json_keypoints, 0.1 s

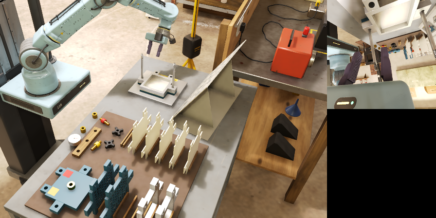R 504 321 156, 0 -59 -81, 99 -9 6, 42. Base. Camera 1027 -869 962, -28 69 -66, 91 40 4
{"arm": {"points": [504.2, 391.4, 253.0, 473.1, 323.4, 154.2, 534.3, 318.1, 157.8]}, "base": [0.0, 0.0, 0.000]}

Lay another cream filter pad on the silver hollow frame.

{"arm": {"points": [491.0, 345.8, 307.5, 460.9, 293.6, 199.2, 521.5, 284.0, 204.6]}, "base": [0.0, 0.1, 0.000]}
